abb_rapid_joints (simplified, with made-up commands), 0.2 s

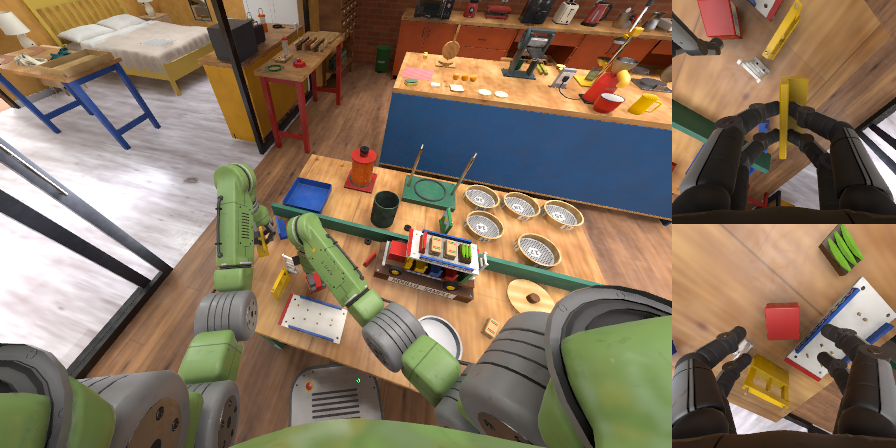R joints -33 -10 63 49 135 127 -29, 442 41 112, 0 0 -100, -95 -30 0, 83, tips 18 -50 147, 18 50 147, -18 49 147, -18 -49 147. L joints 0 2 58 57 112 157 37, 541 199 205, 1 0 -100, -25 97 0, 2, tips 18 9 145, 18 -9 146, -18 -9 146, -18 9 146. Torso joints 830. Base. Camera 107 -6 829, 60 -6 -80, -9 -100 0
T_ROB_R: MoveAbsJ [-33.4,-10.4,63.0,49.1,135.0,127.2,-29.1], v10, fine, tool0;
T_ROB_R: g_MoveTo 83.3;
T_ROB_R: Set_thumb [18.4,-49.7,146.5];
T_ROB_R: Set_index [18.4,49.5,146.9];
T_ROB_R: Set_middle [-18.4,49.2,146.8];
T_ROB_R: Set_ring [-18.4,-49.2,146.8];
T_ROB_L: MoveAbsJ [0.0,1.6,57.7,57.2,112.1,156.9,36.5], v10, fine, tool0;
T_ROB_L: g_MoveTo 2.0;
T_ROB_L: Set_thumb [18.4,8.6,145.3];
T_ROB_L: Set_index [18.4,-9.4,146.2];
T_ROB_L: Set_middle [-18.4,-9.2,146.1];
T_ROB_L: Set_ring [-18.4,8.9,145.9];
Set_torso [830.2];
Set_base [0.0,0.0,0.0];

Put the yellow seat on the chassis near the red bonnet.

T_ROB_R: MoveAbsJ [-33.4,-10.5,63.0,49.2,135.0,127.2,-29.1], v10, fine, tool0;
T_ROB_R: g_MoveTo 83.9;
T_ROB_R: Set_thumb [18.4,-49.9,146.5];
T_ROB_R: Set_index [18.4,49.3,146.7];
T_ROB_R: Set_middle [-18.4,49.4,146.6];
T_ROB_R: Set_ring [-18.4,-49.4,146.8];
T_ROB_L: MoveAbsJ [0.0,1.3,57.9,57.3,112.0,157.0,36.4], v10, fine, tool0;
T_ROB_L: g_MoveTo 0.0;
T_ROB_L: Set_thumb [18.4,-19.2,127.2];
T_ROB_L: Set_index [18.4,30.2,116.7];
T_ROB_L: Set_middle [-18.4,30.2,116.8];
T_ROB_L: Set_ring [-18.4,-30.1,117.9];
Set_base [-0.1,0.0,0.0];
